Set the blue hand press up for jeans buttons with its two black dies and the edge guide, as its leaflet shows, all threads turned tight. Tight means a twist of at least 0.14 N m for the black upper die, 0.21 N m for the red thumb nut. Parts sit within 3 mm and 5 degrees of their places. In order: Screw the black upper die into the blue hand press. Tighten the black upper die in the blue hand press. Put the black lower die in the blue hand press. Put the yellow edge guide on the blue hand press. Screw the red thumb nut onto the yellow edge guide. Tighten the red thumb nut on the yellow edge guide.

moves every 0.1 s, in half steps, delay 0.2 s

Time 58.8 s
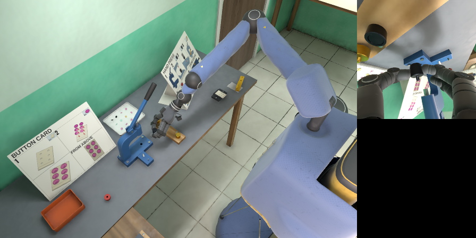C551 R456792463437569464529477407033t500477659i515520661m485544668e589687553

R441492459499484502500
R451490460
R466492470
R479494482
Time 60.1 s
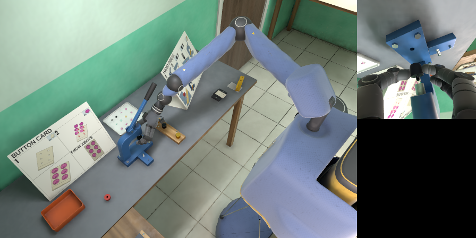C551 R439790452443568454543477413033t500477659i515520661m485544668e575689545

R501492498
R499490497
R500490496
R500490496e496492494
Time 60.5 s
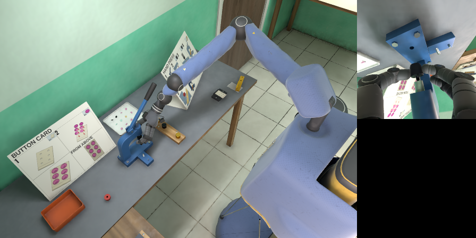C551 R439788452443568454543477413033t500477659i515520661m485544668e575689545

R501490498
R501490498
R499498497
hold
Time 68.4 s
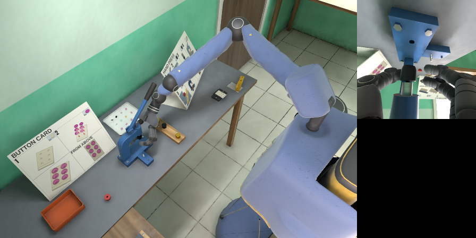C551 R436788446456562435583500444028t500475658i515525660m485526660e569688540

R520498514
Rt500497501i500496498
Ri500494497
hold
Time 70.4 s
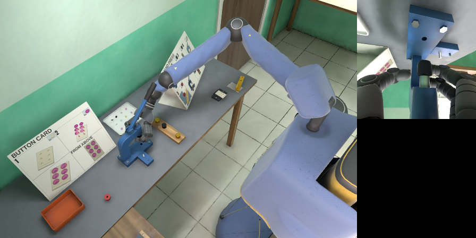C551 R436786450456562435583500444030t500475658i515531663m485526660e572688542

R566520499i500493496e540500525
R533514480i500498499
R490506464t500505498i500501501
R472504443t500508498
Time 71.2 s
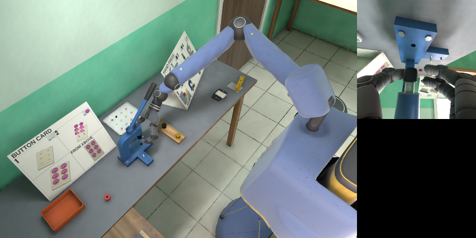C551 R440789445456562435583500444032t500471659i515525660m485526660e571689541

R510494525t500498501e517502513
R529496526t500496501e525498518
R533500527i500494497
R551512517i500492496
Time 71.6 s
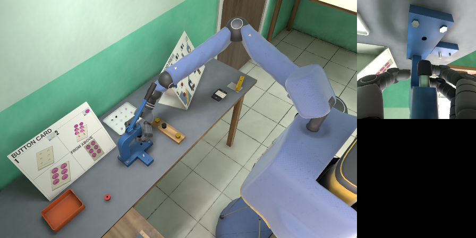C551 R436786450456562435583500444030t500475658i515531663m485526660e572688542

R566520499
R530514481i500498499
R488506464i500501501
R473504441t500508499e455508473
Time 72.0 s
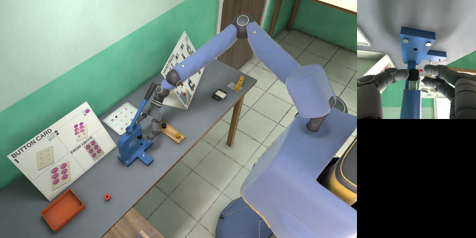C551 R446788454455562436582500443035t500467660i515524659m485526660e579688547

R474498439t500509498e455504471
R457488467t500511498e457506471
R439478509t500510498e464508476
R465480530t500502500e491504495
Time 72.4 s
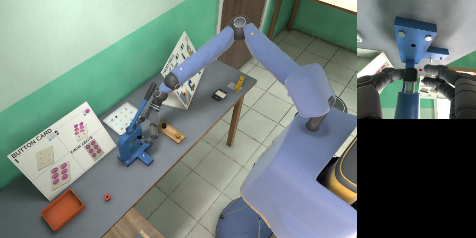C551 R440789445456562435583500444032t500471659i515525660m485526660e571688541

R509492527t500498501e517500513
R529498526t500496501
R535500528t500497500i500495496
R553510518i500493496
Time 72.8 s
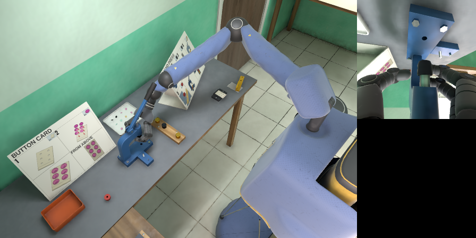C551 R436786450456562435583500444030t500475659i515531663m485526660e572688542

R566518501i500493496
R521510491i500498499
R470500484i500500501e470506483
R463496480t500505499i500501501
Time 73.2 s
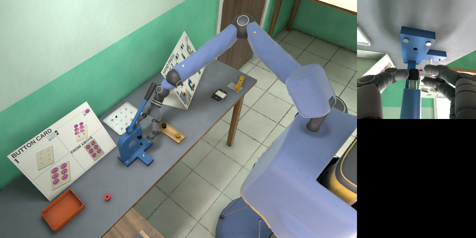C551 R446788454455562436582500443035t500468660i515524659m485526660e579688547

R483496489i500501501
Rt500501500
hold
Rt500499500
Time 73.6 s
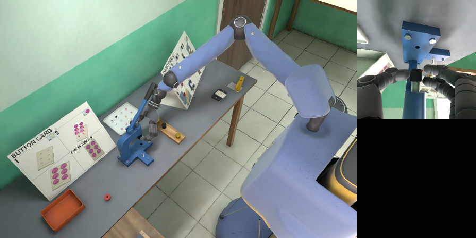C551 R441788452456562435583500444029t500474658i515525660m485526660e575688544

hold
R498500495
hold
R499498497
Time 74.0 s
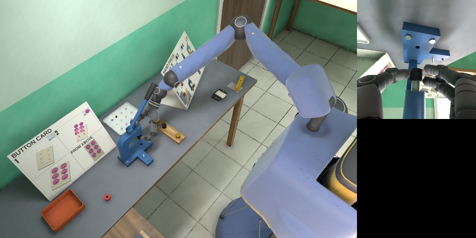C551 R441788452456562435583500444030t500473658i515525660m485526660e575688544

hold
R499498497
hold
R501498498500498500500t500505500i500495500m500495500
R503498499500496500500
R504498500500496500500m500495500
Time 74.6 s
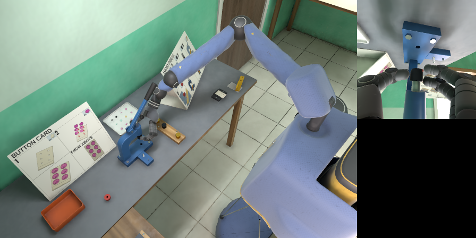C551 R440788452456562435583500444029t500473658i515524660m485525660e574688544

Rt500498500i500495500m500495500
Ri500495500m500500499
Ri500495500
R499498497500494500500i500495500m500501499
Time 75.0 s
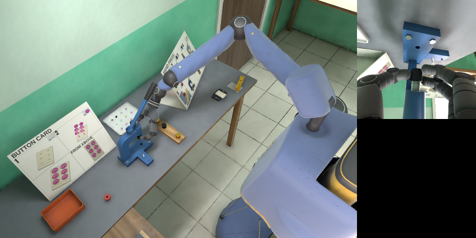C551 R441788452457562434584500446023t500474659i515518660m485521661e575688544

R499498497500484500500t500502500i500501500m500499500
R499498497500476500500t500505498i500498498m500496499
R499498497500468500500t500509497i500495497m500493498
R499498497502462501500t500510495i500492496m500492496
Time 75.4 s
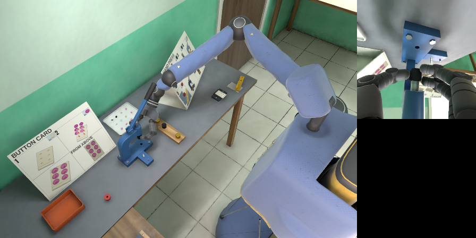C551 R441788452464562430589500455022t500475659i515517660m485521660e572689542

R499498497502460501500t500509496i500494497
R500498496500460500500i500495498
R502496494500460500500m500492496
R502496494500460500500t500509496i500494497m500491495
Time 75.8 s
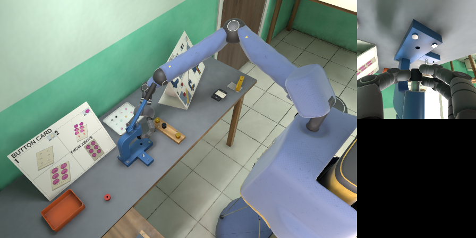C551 R441788453485562423598500482018t500477657i515515659m485520660e563688535

R503496492501460498500t500510496i500493497m500490495
R503496492501466498500t500511496
R503496492500476500500m500490494
R505498493500482500500
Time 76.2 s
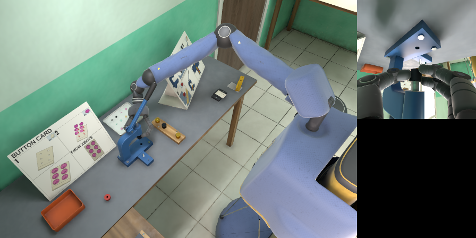C551 R441788453507562422600500509017t500477657i515513659m485520660e552687524

R505498491500484500500
R505498491500486500500
R505498491500486500500
R505498491500486500500
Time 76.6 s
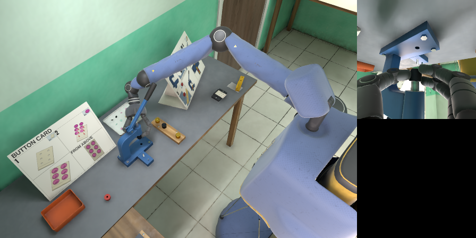C551 R442788453515562423598501520017t500477657i515513659m485520660e547687519

R505498491501484498500
R505498491503484499500
R501498498500500500500
hold
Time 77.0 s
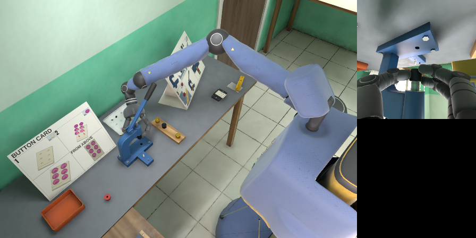C551 R441788453523562425596500529017t500477657i515513659m485520660e543687514

Rm500488493
hold
hold
Rt500509496i500495498m500489494
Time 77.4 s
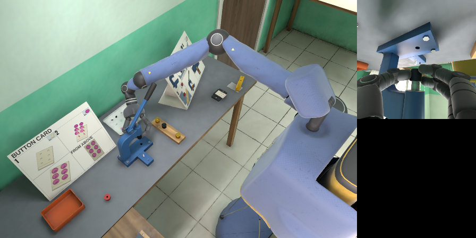C551 R441788453521562424596501527017t500477658i515513659m485520660e544688515

Rt500504498i500498499m500495497
Rt500499500i500501500m500501500
Rt500498500i500502500m500502500
Rt500497500i500503500m500503500
R501498496t500496500i500504500m500504500
Rt500495501i500511500
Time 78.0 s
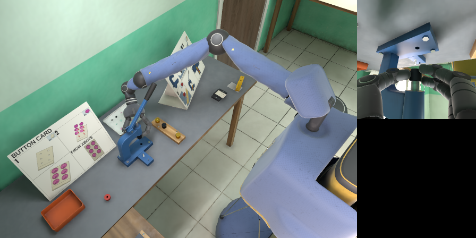C551 R442788453521562424596500527021t500475658i515515659m485522661e544688515

Ri500512501
Rt500500501i500509501
Rt500502500i500503500m500500499
hold
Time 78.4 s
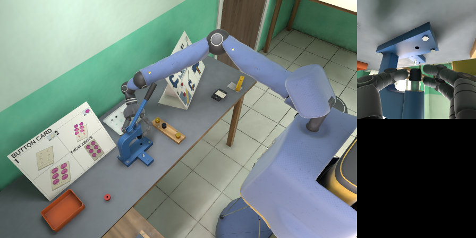C551 R442788453521562424596500527032t500471659i515526660m485526661e544688515

Ri500499500
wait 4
R503496499
hold
hold
hold
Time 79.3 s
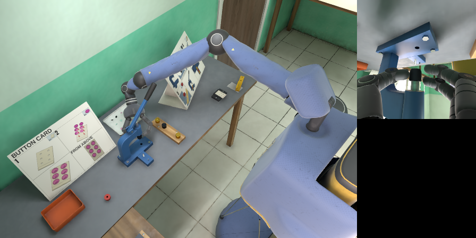C551 R442788453521562424596500527030t500473658i515525660m485525660e544688515

R501498498t500493501i500506500m500507500
R500498500t500491500i500508500m500508500
R499498502t500493500
R497498508
R493498525
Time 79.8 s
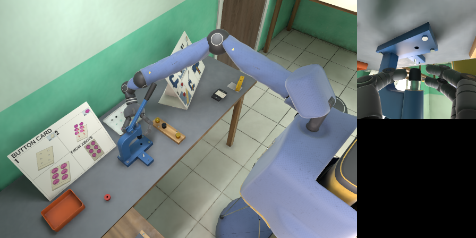C551 R442788454521562424596500527044t500465659i515532660m485532660e544688515

R490498545500502500500
R489492564500508500500
R494482568503514499500
R508468548503524497500
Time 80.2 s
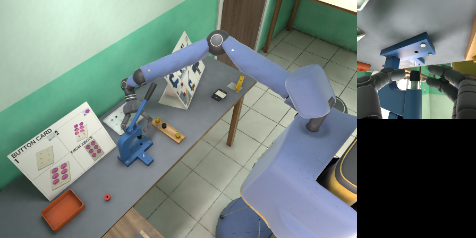C551 R440788463519561423597500524046t500465658i515533660m485533660e545690517

R520460522503532497500
R528456506503536497500
R530456500504536495500
R528460500504536495500
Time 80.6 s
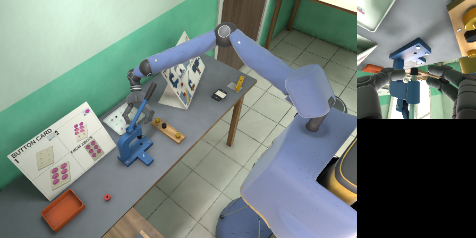C551 R442780470504563422600498503046t500465658i515533660m485533660e558683529

R528464500503536497500
R530470500501536496500
R533478504502536494500
R532492505502536494500
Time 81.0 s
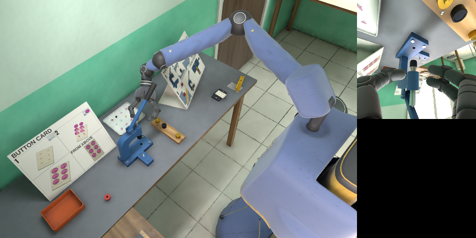C551 R448773471484565425597495475046t500465658i515533660m485533660e576678541

R534502506501536496500
R534518511500536496500e561512537
R536528513500536494500
R538534514500536494500
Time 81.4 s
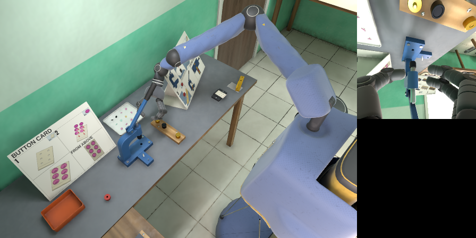C551 R455774473467566433586491449046t500465658i515533660m485533660e591677550

R539534516500534496500
R539530516500536496500
R538524514500536496500
R536516513498536495500e544510519
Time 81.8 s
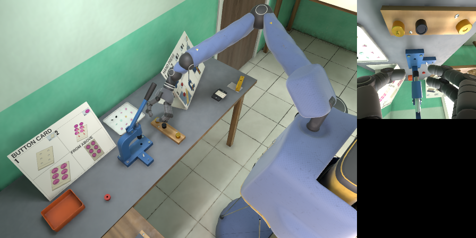C551 R463782477453568444568488428046t500465658i515533660m485533660e603681557

R536512513498536495500
R534508513498534495500
R534508511498536495500
R534506511498536495500e531498507
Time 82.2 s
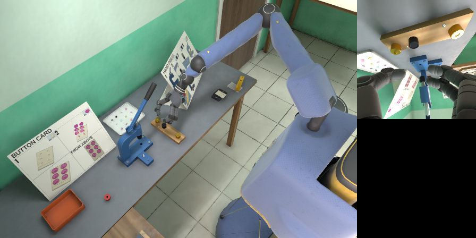C551 R470785481442569457546484413046t500465658i515533660m485533660e613683561

R534506511498536495500e526494505
R531508509498536495500e519498505
R524510509497534497500e508500501
R515516506497530497500e496502499
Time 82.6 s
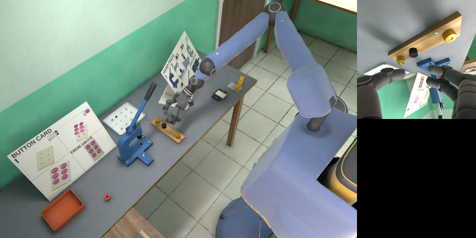C551 R478787485434570472520481404046t500465658i515533660m485533660e618682562

R508518503499524497500e489508500
R498520499501516498500
R491518497500508500500
R491510495
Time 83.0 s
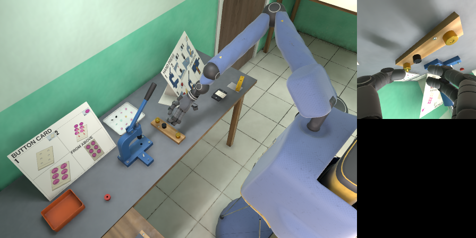C551 R479791486431571483502479402046t500465658i515533660m485533660e616683562

hold
R501496498
hold
R497502497t500503500i500496500m500496500
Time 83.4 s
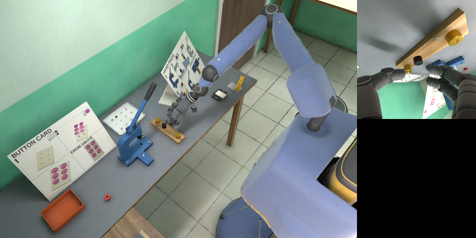C551 R478793486431570484501479402046t500465658i515533660m485533660e615684562

R485518490t500504500
R471534485
R468540484i500499500m500499500e456528492
R468538488t500504499i500499499m500499499
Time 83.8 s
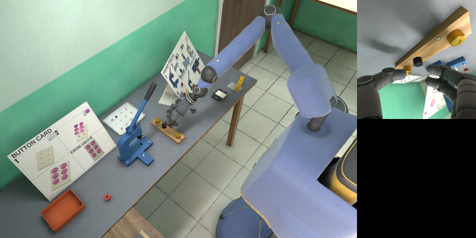C551 R475797485431571484501479402039t500468658i515530660m485530660e611687561

R478526490t500501500i500500501m500500501
R487514495500502500500m500500501
R495504496i500500501m500500501
hold
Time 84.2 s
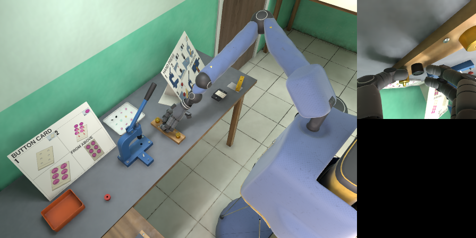C551 R470803483431571484501479402037t500470658i515530660m485530660e604691560

Rt500499500
hold
Rt500504500i500495499m500495499
Rt500512500i500487499m500487499
hold
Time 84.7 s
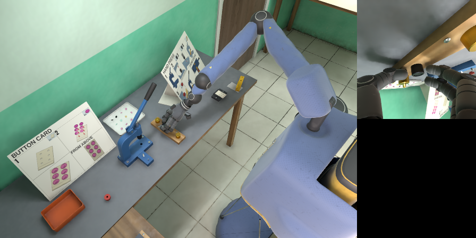C551 R470803483431571484500479402037t500470658i515529660m485529660e604692560

Rt500499500i500500499m500500499
Rt500498498i500500499m500502499
Rt500503496i500496497m500499498
R499496497t500509496i500492497m500493498
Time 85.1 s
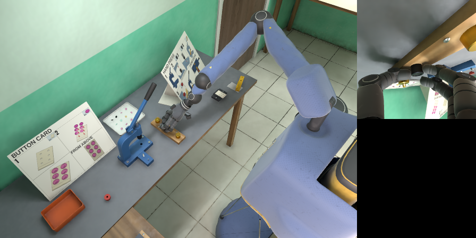C551 R470803483431571484500478402025t500475658i515523660m485522659e604692560

R499488497t500509496i500492497m500492497
R501478498t500504499i500495499m500497500
R501470498
R501468498i500494499m500500501
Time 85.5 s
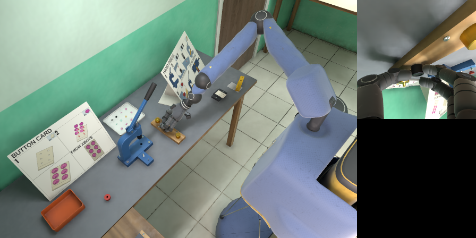C551 R470802483431571484500478402017t500478657i515521659m485515657e604690560

R499478497t500505498i500493498m500499500
Rt500506498m500498500
Rt500507496i500492497m500498499
R501498498m500498499
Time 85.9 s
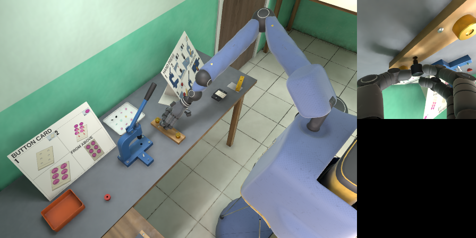C551 R470797483431571484500479402017t500478658i515521660m485515658e605688560

Rt500509496i500490497m500494502
Rm500506505
Rm500512505
Ri500489496m500512506
Rm500512505
